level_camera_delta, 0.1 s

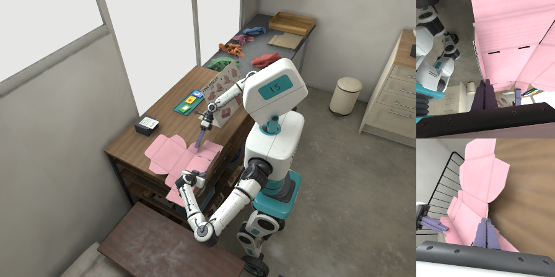R -127 1319 1179, -41 68 -60, 3 67 74, 2. L -83 1311 950, 33 67 66, -88 -3 47, 3. Base. Camera 2232, -3 73 68, 100 4 0

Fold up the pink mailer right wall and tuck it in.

R506508499503495522498 L501504502498501501517 B500500500
